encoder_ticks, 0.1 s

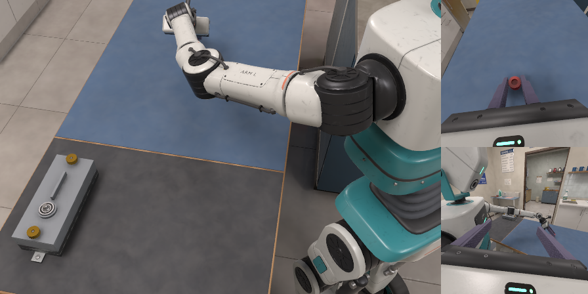R joints 22 47 37 130 -45 89 -5, 276 -197 428, 16 97 -19, 97 -19 -16, 128. L joints 68 25 -73 43 -90 39 -27, 760 197 35, 58 -38 -72, -55 -84 0, 34. Torso joints 402. Base. Camera -312 654 883, 57 -29 -77, -46 -89 0
2293,2584,2472,3526,1535,3064,1990,128,2825,2338,1219,2536,1022,2496,1739,34,402,0,0,2048

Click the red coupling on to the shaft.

2293,2584,2472,3527,1535,3064,1990,128,2855,2388,1204,2621,996,2521,1821,24,402,0,0,2048
